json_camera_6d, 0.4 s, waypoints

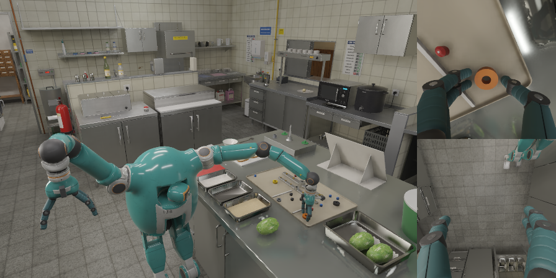R -446 251 878, 1 92 38, 87 -20 46, 126, tips 0 -75 146, 12 74 147, -12 74 147. L 549 426 1528, 1 92 38, -13 38 -92, 51, tips 0 34 146, 12 -34 146, -12 -34 146. Base. Camera 1003, -1 -92 -38
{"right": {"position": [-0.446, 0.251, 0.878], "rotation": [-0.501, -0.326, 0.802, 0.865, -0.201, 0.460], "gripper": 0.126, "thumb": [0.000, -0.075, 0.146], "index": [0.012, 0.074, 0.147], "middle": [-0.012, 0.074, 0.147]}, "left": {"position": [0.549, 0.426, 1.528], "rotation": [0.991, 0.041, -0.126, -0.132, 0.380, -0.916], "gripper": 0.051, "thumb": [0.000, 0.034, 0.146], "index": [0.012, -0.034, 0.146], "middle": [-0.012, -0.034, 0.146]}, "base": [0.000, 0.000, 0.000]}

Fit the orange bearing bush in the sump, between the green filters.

{"right": {"position": [-0.445, 0.251, 0.878], "rotation": [-0.501, -0.325, 0.802, 0.865, -0.200, 0.460], "gripper": 0.126, "thumb": [0.000, -0.075, 0.146], "index": [0.012, 0.074, 0.147], "middle": [-0.012, 0.074, 0.147]}, "left": {"position": [0.548, 0.424, 1.527], "rotation": [0.991, 0.042, -0.126, -0.132, 0.375, -0.918], "gripper": 0.036, "thumb": [0.000, 0.026, 0.146], "index": [0.012, -0.027, 0.146], "middle": [-0.012, -0.026, 0.146]}, "base": [0.000, 0.000, 0.000]}
